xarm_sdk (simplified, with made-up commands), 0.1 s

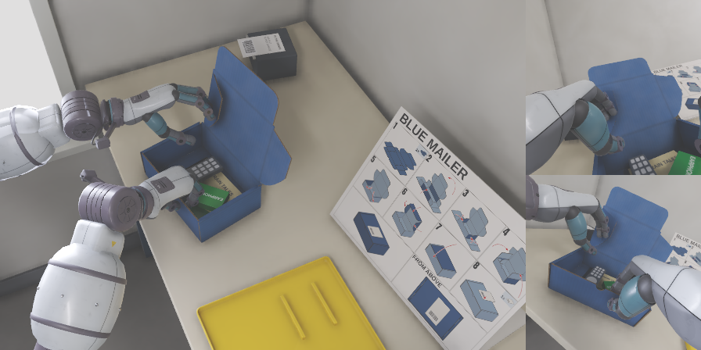R 626 0 62, 21 18 -96, 98 0 22, 0, tips 22 51 151, 28 68 154, 6 68 154. L 755 111 129, 59 -43 -69, -76 0 -65, 50, tips 22 -22 154, 30 -94 155, 6 -91 154. Base. Camera 290 -752 1141, 38 51 -77, 80 -60 0
right.set_servo_cartesian([626.4, 0.0, 62.4, 167.2, -10.4, 92.2])
right.set_gripper_position(0)
right.move_thumb(21.7, 51.2, 151.5)
right.move_index(28.4, 68.3, 153.7)
right.move_middle(5.6, 67.8, 153.8)
left.set_servo_cartesian([754.7, 110.8, 128.8, -136.7, -19.1, -106.9])
left.set_gripper_position(356)
left.move_thumb(21.8, -22.3, 153.7)
left.move_index(29.9, -93.7, 154.5)
left.move_middle(5.9, -91.3, 154.2)
base.move(0.0, 0.0, 0.0)

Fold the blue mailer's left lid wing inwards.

right.set_servo_cartesian([627.0, -0.7, 48.5, 167.9, -10.2, 91.9])
right.move_thumb(24.8, 75.4, 140.9)
right.move_index(28.7, 50.8, 146.3)
right.move_middle(6.4, 58.7, 150.1)
left.set_servo_cartesian([758.2, 110.6, 126.6, -137.1, -19.2, -106.7])
left.set_gripper_position(366)
left.move_thumb(21.8, -22.2, 153.7)
left.move_index(29.9, -94.0, 154.8)
left.move_middle(5.8, -93.7, 154.6)
